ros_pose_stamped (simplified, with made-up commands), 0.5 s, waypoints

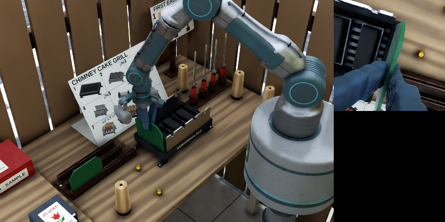R 555 48 165, -9 -3 -100, 36 93 -6, 4. Base. Camera -3 1202 1325, 29 -70 -65, -92 -38 0
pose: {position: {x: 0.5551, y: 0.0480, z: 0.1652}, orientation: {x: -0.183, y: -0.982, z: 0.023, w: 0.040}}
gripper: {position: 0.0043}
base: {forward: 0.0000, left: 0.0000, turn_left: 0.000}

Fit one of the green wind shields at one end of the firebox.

pose: {position: {x: 0.5560, y: 0.0401, z: 0.1545}, orientation: {x: -0.183, y: -0.983, z: -0.004, w: 0.027}}
gripper: {position: 0.0000}
base: {forward: 0.0001, left: 0.0000, turn_left: 0.000}
